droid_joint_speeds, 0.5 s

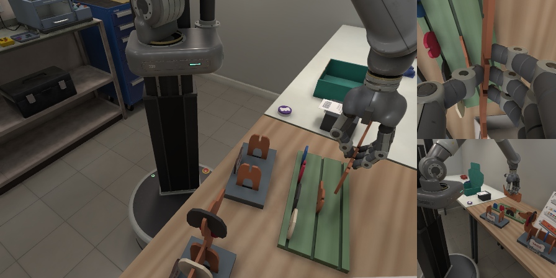R joints -50 40 -4 94 -9 46 -12, 481 454 1042, 8 8 -99, 70 70 11, 0, tips 0 -13 175, 30 10 177, 0 9 178, -30 9 178. Torso joints 902. Base. Camera 866 41 1465, -74 10 -66, 13 99 1

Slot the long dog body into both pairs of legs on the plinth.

[-0.20, -0.14, -0.25, 0.19, 0.10, 0.00, 0.65, 1.00, 0.000, 0.000, 0.000, 0.000, 0.000, 0.000, 0.000, 0.000, 0.000, 0.000, 0.000, 0.000, 0.000, 0.000, 0.000, 0.000]
